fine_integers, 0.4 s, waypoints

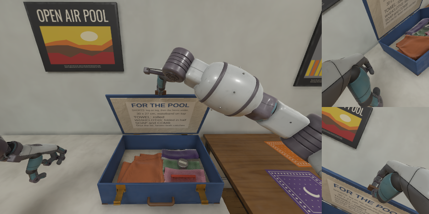R 827 2 541, 49 18 -85, 87 -1 50, 4, tips 21 47 152, 30 71 153, 6 72 154. L 611 484 231, 0 0 -100, -99 14 0, 30, tips 24 -23 134, 24 -93 136, 9 -54 93. Base. Head 0 20. Camera 213 -1 676, 94 0 -34, 0 -100 0
82667,249,54146,19477,20273,7084,396,2141,4706,15191,3002,7124,15314,562,7160,15381,61121,48418,23105,-20553,23729,-67,3009,2387,-2322,13438,2447,-9324,13595,856,-5417,9277,0,0,0,0,3499

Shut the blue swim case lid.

85797,450,54021,19473,20268,7098,0,2499,5489,14971,2902,6724,15214,561,6873,15283,61132,48488,23058,-20558,23735,-80,2962,2388,-2330,13440,2448,-9331,13601,857,-5416,9256,-2722,0,16,-2,3504
